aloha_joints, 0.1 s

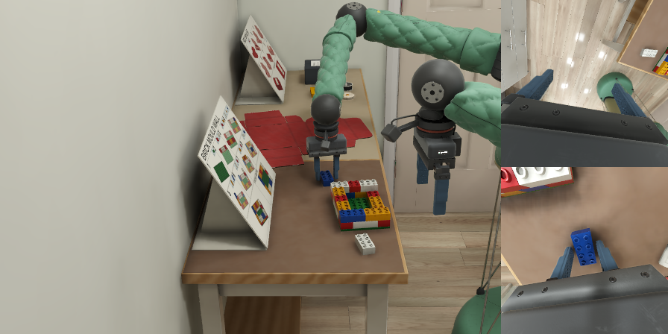R joints 104 34 -111 114 -85 73 -18, 679 -58 21, 0 0 -100, 100 9 0, 43. L joints 120 86 -92 111 -78 114 -153, 561 612 312, 0 0 -100, 0 -100 0, 110. Torso joints 487. Camera 870 1673 894, 2 -90 -43, -100 1 -6
[2.086, 1.505, -1.609, 1.929, -1.366, 1.998, -2.674, 1.00, 1.807, 0.601, -1.935, 1.989, -1.488, 1.281, -0.317, 0.40, 0.487]

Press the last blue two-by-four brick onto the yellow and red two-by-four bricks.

[2.086, 1.505, -1.609, 1.929, -1.366, 1.998, -2.674, 1.00, 1.807, 0.602, -1.934, 1.988, -1.486, 1.282, -0.319, 0.03, 0.487]
